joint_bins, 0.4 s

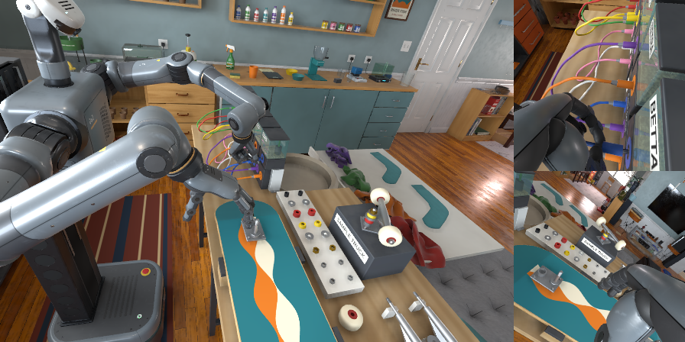R joints -22 85 49 106 -91 82 -172, 444 -420 1175, 0 0 -100, 100 0 0, 96, tips 17 -13 122, 29 106 123, 6 107 125, -18 107 121. L joints 104 24 -93 61 -86 93 13, 613 -26 1044, 57 -12 -81, 51 -72 47, 0, tips 15 -37 107, 24 -53 109, 6 -45 63, -14 -43 56. Torso joints 665. Base. Camera 394 -825 1570, 24 79 -56, 97 -21 12

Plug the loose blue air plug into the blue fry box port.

128 128 128 128 128 128 128 255 128 128 128 128 128 128 128 128 128 128 128 128 128 128 128 127 128 128 127 1 128 128 128 128 128 128 128 128 128 128 128 128 128 128 128 128
